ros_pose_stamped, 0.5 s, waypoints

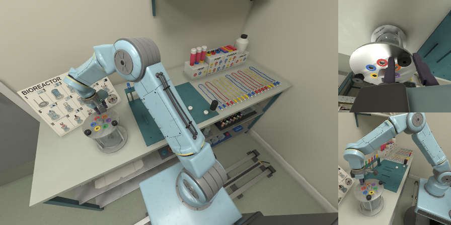R 551 276 190, 0 0 -100, 58 -82 0, 36. Base. Camera 8 151 711, 56 -28 -78, -45 -90 0
pose: {position: {x: 0.5507, y: 0.2758, z: 0.1896}, orientation: {x: 0.953, y: 0.303, z: -0.001, w: 0.001}}
gripper: {position: 0.0363}
base: {forward: 0.0000, left: 0.0000, turn_left: 0.000}

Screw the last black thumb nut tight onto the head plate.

pose: {position: {x: 0.5445, y: 0.2588, z: 0.1896}, orientation: {x: 0.659, y: 0.753, z: -0.001, w: 0.001}}
base: {forward: 0.0000, left: -0.0003, turn_left: 0.000}
